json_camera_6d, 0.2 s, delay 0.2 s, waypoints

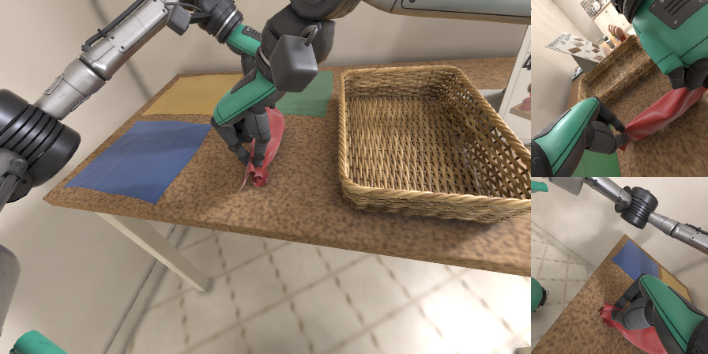R -23 -28 337, 14 67 73, -97 -7 25, 0, tips 14 37 125, 17 52 126, 7 45 63, -10 43 56, -22 42 51. L 9 -155 442, 14 66 73, -97 -6 25, 0, tips 14 -36 125, 18 -51 126, 6 -45 63, -10 -43 56, -22 -42 51. Base. Head 22 28. Camera 1097, -14 -66 -73
{"right": {"position": [-0.023, -0.028, 0.337], "rotation": [-0.214, 0.738, -0.640, -0.967, -0.068, 0.246], "gripper": 0.000, "thumb": [0.014, 0.037, 0.125], "index": [0.017, 0.052, 0.126], "middle": [0.007, 0.045, 0.063], "ring": [-0.010, 0.043, 0.056], "little": [-0.022, 0.042, 0.051]}, "left": {"position": [0.009, -0.155, 0.442], "rotation": [-0.209, 0.746, -0.632, -0.967, -0.063, 0.246], "gripper": 0.000, "thumb": [0.014, -0.036, 0.125], "index": [0.018, -0.051, 0.126], "middle": [0.006, -0.045, 0.063], "ring": [-0.010, -0.043, 0.056], "little": [-0.022, -0.042, 0.051]}, "base": [0.000, 0.000, 0.000], "head": [0.386, 0.488]}

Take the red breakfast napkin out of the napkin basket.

{"right": {"position": [-0.040, -0.022, 0.348], "rotation": [-0.212, 0.740, -0.638, -0.968, -0.070, 0.240], "gripper": 0.000, "thumb": [0.016, 0.053, 0.120], "index": [0.019, 0.037, 0.120], "middle": [0.007, 0.045, 0.062], "ring": [-0.010, 0.043, 0.056], "little": [-0.021, 0.041, 0.051]}, "left": {"position": [-0.007, -0.150, 0.453], "rotation": [-0.209, 0.746, -0.632, -0.968, -0.063, 0.245], "gripper": 0.000, "thumb": [0.016, -0.052, 0.120], "index": [0.019, -0.037, 0.120], "middle": [0.006, -0.044, 0.063], "ring": [-0.010, -0.042, 0.056], "little": [-0.021, -0.041, 0.051]}, "base": [0.000, 0.000, 0.000], "head": [0.385, 0.488]}
